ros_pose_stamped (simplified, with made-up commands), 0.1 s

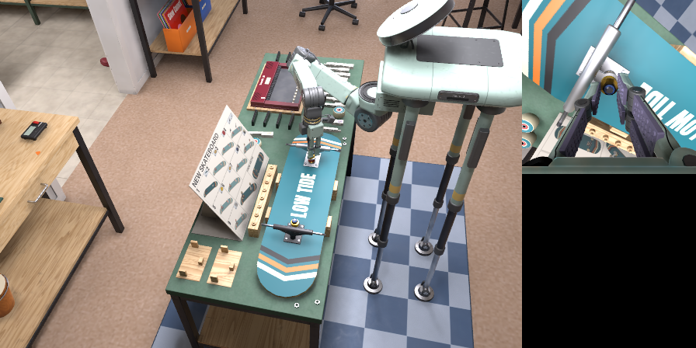R 434 187 129, 0 0 -100, -54 84 0, 23. Base. Camera 241 1451 1346, 21 -66 -72, -97 -24 -7
pose: {position: {x: 0.4342, y: 0.1866, z: 0.1294}, orientation: {x: -0.281, y: 0.960, z: 0.000, w: 0.000}}
gripper: {position: 0.0227}
base: {forward: 0.0000, left: 0.0000, turn_left: 0.000}

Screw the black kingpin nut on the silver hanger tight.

pose: {position: {x: 0.4340, y: 0.1867, z: 0.1282}, orientation: {x: -0.504, y: 0.864, z: 0.000, w: 0.001}}
base: {forward: 0.0000, left: 0.0001, turn_left: 0.000}
